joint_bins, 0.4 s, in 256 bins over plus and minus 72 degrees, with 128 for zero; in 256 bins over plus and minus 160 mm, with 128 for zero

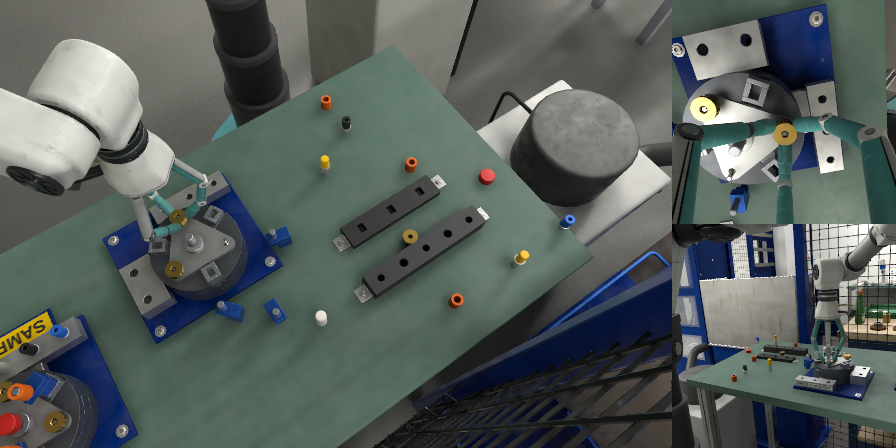R joints 80 108 -107 122 -102 66 83, 229 -459 81, 0 0 -100, -39 92 1, 18, tips 0 -15 198, 14 8 199, -12 9 198. Torso joints 482. Base. Camera 593 -598 742, -21 35 -91, 86 51 -1

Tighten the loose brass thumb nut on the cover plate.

128 128 128 128 128 128 136 55 128 128 128 128 128 128 128 127 129 128 128 128 128
